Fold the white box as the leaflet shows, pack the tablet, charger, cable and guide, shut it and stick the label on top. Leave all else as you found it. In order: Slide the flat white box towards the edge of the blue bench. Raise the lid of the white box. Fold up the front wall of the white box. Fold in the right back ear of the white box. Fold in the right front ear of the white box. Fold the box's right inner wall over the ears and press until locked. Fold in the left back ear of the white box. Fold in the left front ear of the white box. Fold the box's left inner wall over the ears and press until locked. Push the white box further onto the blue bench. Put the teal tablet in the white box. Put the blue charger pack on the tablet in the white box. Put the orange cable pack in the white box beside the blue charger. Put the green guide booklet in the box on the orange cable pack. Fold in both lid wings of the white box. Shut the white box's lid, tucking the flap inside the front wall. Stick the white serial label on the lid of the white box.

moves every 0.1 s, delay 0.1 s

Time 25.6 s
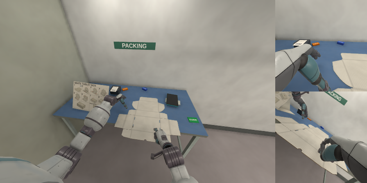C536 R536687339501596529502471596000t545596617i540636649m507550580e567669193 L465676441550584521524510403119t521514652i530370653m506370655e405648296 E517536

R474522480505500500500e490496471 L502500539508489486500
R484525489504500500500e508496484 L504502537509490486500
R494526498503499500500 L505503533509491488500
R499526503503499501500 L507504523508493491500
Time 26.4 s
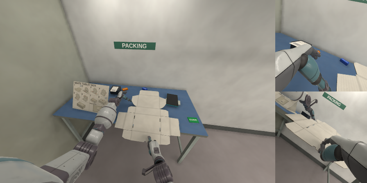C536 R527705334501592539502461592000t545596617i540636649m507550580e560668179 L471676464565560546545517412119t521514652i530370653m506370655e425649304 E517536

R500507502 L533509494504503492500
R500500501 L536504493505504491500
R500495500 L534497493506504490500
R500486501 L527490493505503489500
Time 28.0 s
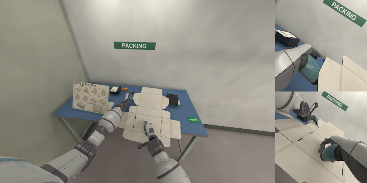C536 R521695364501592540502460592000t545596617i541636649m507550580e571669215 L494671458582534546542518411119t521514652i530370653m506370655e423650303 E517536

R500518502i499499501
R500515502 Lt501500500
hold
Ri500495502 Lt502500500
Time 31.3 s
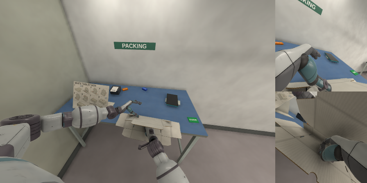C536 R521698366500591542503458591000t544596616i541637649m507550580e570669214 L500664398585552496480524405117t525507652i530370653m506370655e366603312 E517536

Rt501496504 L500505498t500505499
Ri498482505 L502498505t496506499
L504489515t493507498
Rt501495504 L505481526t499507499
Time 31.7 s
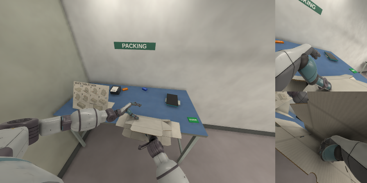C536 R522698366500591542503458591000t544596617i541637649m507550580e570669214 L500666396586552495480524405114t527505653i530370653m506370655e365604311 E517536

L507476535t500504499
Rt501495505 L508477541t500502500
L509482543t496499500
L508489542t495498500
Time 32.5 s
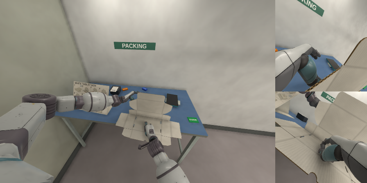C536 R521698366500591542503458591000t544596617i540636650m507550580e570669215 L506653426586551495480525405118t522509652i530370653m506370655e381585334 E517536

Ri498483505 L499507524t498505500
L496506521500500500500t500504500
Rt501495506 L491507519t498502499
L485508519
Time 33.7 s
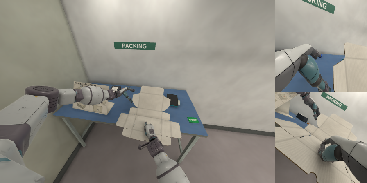C536 R522698366499591542503458591000t544596618i540635650m507550580e570669215 L482658448574566509490524404119t521514651i530370653m506370655e382578336 E517536

R499506498i499487503 L490500491502495508500e479533474
R500503498 L489500489502495508500e482535472
R500500498498499498500t501496504 L491499485503495507500e485534471
R501497499498497498500t501497503i498491502 L493499481503495507500e487530472
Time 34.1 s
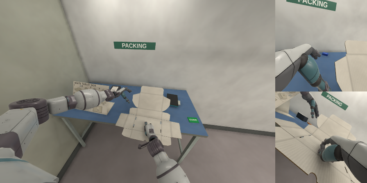C536 R521697365500591540503460591000t545594618i540632651m507550580e570669215 L476659443563576516495525403119t521514651i530370653m506370655e372590325 E517536

R502495499498497499500t500501500 L494500478503495508500
R504493501497495499500t499503497i499496501 L494500474504494509500
R507493506496490499500t499504496 L493500465505493512500
R511493510495486498500i501509498 L492501458505492514500e485510475
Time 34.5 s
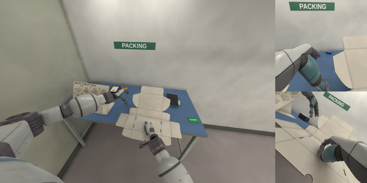C536 R522695365500592538498462592000t545593620i538624653m507550580e576667218 L472658434552582525499530405119t521514651i530370653m506370655e366601313 E517536

R514495511495483498500i502511497 L492502456505491515500e486506479
R515496512494482498500i501510497 L493502456505491516500e489504483
R515498512494482498500 L493504455505491516500e492505486
R515494513494481498500i500502499 L494502456506491515500e495506488
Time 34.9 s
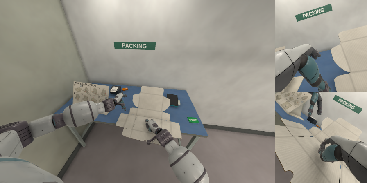C536 R527692370496595531475469592000t544595617i540634650m507550580e597657231 L467658417529588538504539408119t521514651i530370653m506370655e360604304 E517536

R515497512493481499500 L498506454506492513500e499510490
R515495513494481499500 L505507453507494511500e503515490
R515496513494482499500 L513510451508496508500e507522489
R515496513494482498500 L519511450509497506500e510527487
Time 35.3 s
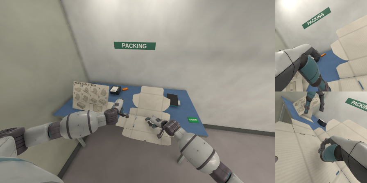C536 R534690375492597522450477583000t544595617i540636649m507550580e615640247 L465658398507586550507550414119t521514651i530370653m506370655e358608298 E517536

R514497513493482498500 L523513449510498504500e514531486
R513496513494483499500 L524512449511499504500e516532486
R509502509495487500500 L524514448510499504500e518533484
R506507506497491500500 L525514450510499503500e521535483
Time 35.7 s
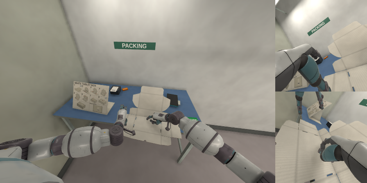C536 R540688380491599511429486569000t544595617i540636649m507550580e623625261 L472660377500577564506564423119t521514651i530370653m506370655e363620292 E517536

R503510504 L526513452511499503500e524535483
R501514501 L528518455511499503500e528536483
R500512501 L532524463512499503500e533536485
R500508501 L536530472512500502500e538535487
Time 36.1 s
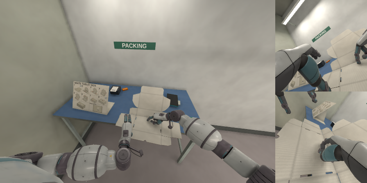C536 R542692381490599508424487564000t544595617i540636649m507550580e621625264 L482665357495565576505576435119t521514651i530370653m506370655e372635284 E517536

L538535480511500502500e541534490
R500507500i499499501 L535533488510500501500e539529493
L527526498508501501500
L518517506505501501500
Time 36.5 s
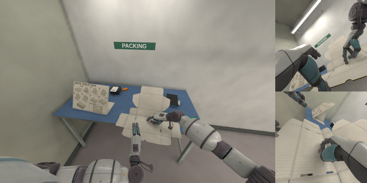C536 R541693382488599509424485563000t544595617i541637649m507550580e620625264 L496677348493551586504586450119t521514651i530370653m506370655e389649280 E517536

R499506501 L509509509
L503504508
L501501505
hold
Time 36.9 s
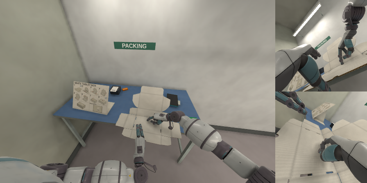C536 R542693382488599509424485563000t544595617i541636649m507550580e620626264 L501681351493546588503589454119t521514651i530370653m506370655e395652280 E517536

hold
Ri498499501
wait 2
L500501502
hold
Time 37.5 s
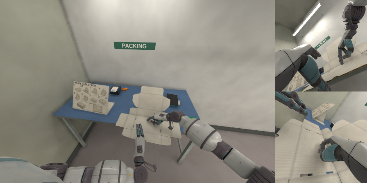C536 R542693382488599510424484563000t544595617i540636650m507550580e620626264 L502681351494547588503588453119t521514651i530370653m506370655e395652280 E517536

hold
hold
hold
Ri498499500
hold
hold
hold
hold
hold
hold
hold
hold
hold
hold
hold
hold
hold
hold
hold
hold
Ri498499501
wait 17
Ri498499500
hold
hold
hold
hold
hold
hold
hold
Ri499498501
hold
hold
hold
hold
hold
Ri498498501
hold
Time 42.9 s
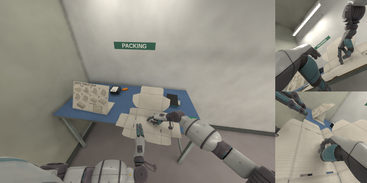C536 R541693382488599509424485563000t544595617i540636649m507550580e620626264 L502681351494547588503588453119t521514651i530370653m506370655e395652280 E517536

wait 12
Ri498499502
hold
hold
Ri498495501
Ri498494502
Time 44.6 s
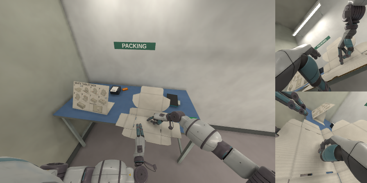C536 R541693382488599510424484563000t544595617i540636651m507550580e620626264 L502681351494547588503588453119t521514651i530370653m506370655e395652281 E517536

Ri498496501
Ri498499500
Ri498499500
Ri498501499
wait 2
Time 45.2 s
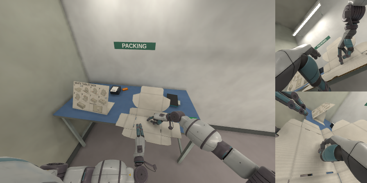C536 R541693382488599510424485563000t544595617i540636649m507550580e620626264 L502681351494547588503588453119t521514651i530370653m506370655e395652280 E517536

hold
Ri499499501
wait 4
Ri498499501
hold
Ri498498500
Ri499499500
hold
hold
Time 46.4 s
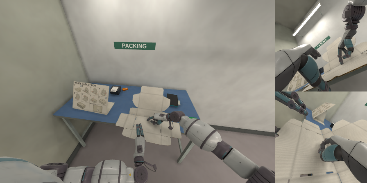C536 R541693382488599509424485563000t544595617i540636649m507550580e620626264 L502681351494547588503588453119t521514651i530370653m506370655e395652280 E517536

hold
hold
Ri498498501
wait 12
Ri498498501
hold
hold
hold
R500508500 L500500502
R500509500 L500499504
R500510500 L500494507500501500500
R500511500 L500488510
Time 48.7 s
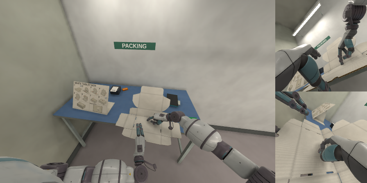C536 R542693382488599510424484563000t544595617i540637649m507550580e620626264 L502681352494547588503588453119t521514651i530370653m506370655e395652281 E517536

R499511501 L501478512e495493511
R499511501i499496502 L502468514500501500500e495491514
L503465521499501500500t501494502e496490516
Ri499495502 L504468529498500499500t502492503e500491517
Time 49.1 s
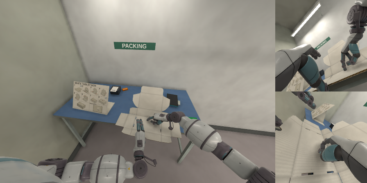C536 R542693383486599511424483563000t544595617i540638649m507550580e620626264 L502670356495548588502588452119t520520649i530370653m506370655e393649285 E517536

R499512500497500495500 L506476538497500499500t502491503e505493519
Ri499494502 L507485543495500499500t502490503e508493520
L508495545494500499500t502490503e510494520
Ri499494503 L508504544494500500500t502491503e512495518
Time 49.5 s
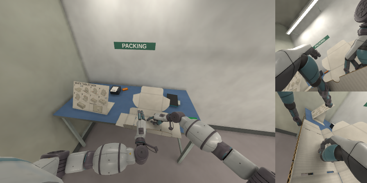C536 R542694383487599510424483563000t544595617i540638649m507550580e620626264 L505662371496554584503584446119t521517651i530370653m506370655e394646292 E517536

R499510500i499493503 L507511538494500500500t503490503e511497514
L504512531495500499500t503490503e509498511
L501509519497500499500t503489503
Ri499493503 L498504508498500499500
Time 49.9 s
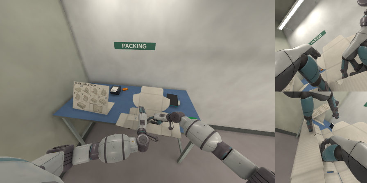C536 R542694383487599511424483563000t544596617i540637649m507550580e620626264 L508666384496562578503578438119t520515651i530370653m506370655e398644299 E517536

L491498498496500499500
Ri499492503 L484492489493500500500t503493501
L478492479491501500500t501498500e473489493
Ri499492503 L476496474489503500500e467485492
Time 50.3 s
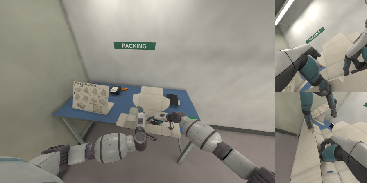C536 R541694383486599510424483563000t544596617i540637649m507550580e620626264 L503664379496570571503572430117t524507653i530370653m506370655e394643297 E517536

Ri499492503 L480501478490507500500t499499500e465481493
Ri499491503 L488504485492512501500t498498500
L495507490493515501500t498502500
L499507494493517501500t498506499
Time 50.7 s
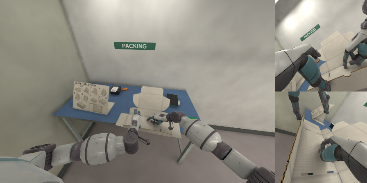C536 R541694383487599510424483563000t544596617i540637649m507550580e620626264 L497665370504579561493562422116t523507653i530370653m506370655e380635295 E517536

L500506495493519501500t499506499
Ri500491503 L500506496493518501500
Ri500490503 L500511498492515501500e480473509
L501517501490512502500
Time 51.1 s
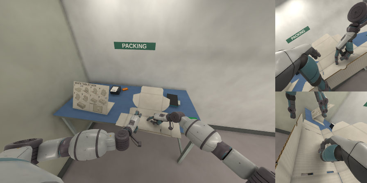C536 R541694383487599510424483563000t544596617i540637649m507550580e620626264 L497668367516585551472553420119t522514652i530370653m506370655e369624296 E517536

L501527504487508504500
L501533507487504505500
Ri499490504 L502535509491501503500
Ri499489504 L503532512494500502500e511506506
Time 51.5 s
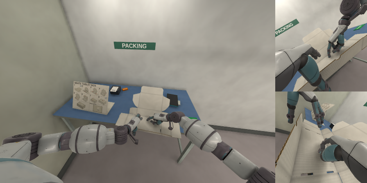C536 R541693383487599510424483563000t544596617i541637649m507550580e620626263 L498680368515593534461538416119t522514652i530370653m506370655e367618300 E517536

L503523516e511504507
L504514520e510504507
L504513519e509505505
Ri498489504 L504512517e508505505
